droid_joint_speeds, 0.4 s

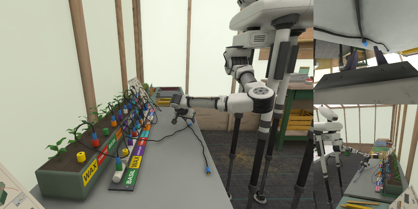R joints -91 72 105 117 -112 -90 -83, 508 65 42, -39 -59 -71, 83 -55 0, 46. Torso joints 685. Base. Camera 630 975 413, 9 -96 -28, -100 -8 -2

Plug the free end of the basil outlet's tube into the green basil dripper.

[0.00, -0.01, 0.01, 0.00, 0.00, 0.00, 0.00, 0.58, -0.001, 0.000, 0.000, 0.000]
